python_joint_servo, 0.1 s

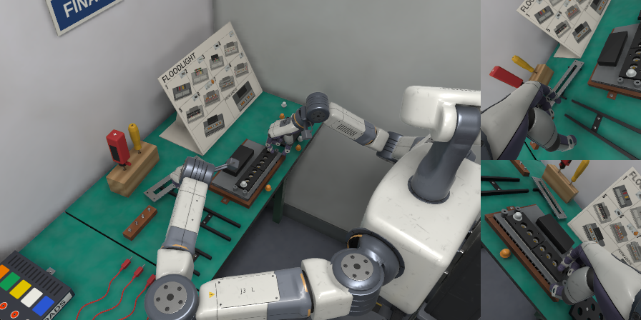R joints 32 35 -25 115 45 -87 11, 537 -181 79, 0 0 -100, 88 47 0, 15, tips 15 26 125, 15 68 125, 7 44 74, -10 40 66, -21 39 59. L joints 86 52 -85 108 67 -61 36, 579 167 143, 0 0 -100, -91 42 0, 44, tips 15 -6 124, 15 -87 125, 6 -43 75, -10 -40 66, -21 -39 59. Torso joints 618. Base. Camera -15 653 1068, 45 -52 -72, -75 -66 0
right.servo_j([0.564, 0.617, -0.439, 2.009, 0.782, -1.511, 0.196])
right.gripper.move(0.015)
right.move_thumb(0.015, 0.026, 0.125)
right.move_index(0.015, 0.068, 0.125)
right.move_middle(0.007, 0.044, 0.074)
right.move_ring(-0.010, 0.040, 0.066)
right.move_little(-0.021, 0.039, 0.059)
left.servo_j([1.494, 0.902, -1.476, 1.884, 1.176, -1.072, 0.628])
left.gripper.move(0.044)
left.move_thumb(0.015, -0.006, 0.124)
left.move_index(0.015, -0.087, 0.125)
left.move_middle(0.006, -0.043, 0.075)
left.move_ring(-0.010, -0.040, 0.066)
left.move_little(-0.021, -0.039, 0.059)
torso.move(0.618)
base.move(0.000, 0.000, 0.000)

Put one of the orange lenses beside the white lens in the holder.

right.servo_j([0.492, 0.734, -0.341, 1.980, 0.920, -1.435, 0.056])
right.move_middle(0.007, 0.044, 0.073)
right.move_ring(-0.010, 0.040, 0.065)
left.servo_j([1.494, 0.902, -1.476, 1.883, 1.176, -1.073, 0.628])
left.move_thumb(0.015, -0.007, 0.124)
